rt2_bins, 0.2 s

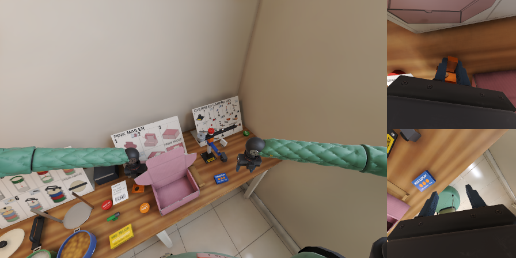R 544 -323 142, 0 0 -100, -13 -99 0, 66. L 575 293 45, -13 0 -99, 0 -100 0, 21. Base. Camera 145 -6 864, 72 -5 -69, -7 -100 0

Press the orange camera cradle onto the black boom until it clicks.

0 128 128 128 128 128 128 102 136 121 154 128 128 135 255 128 128 128
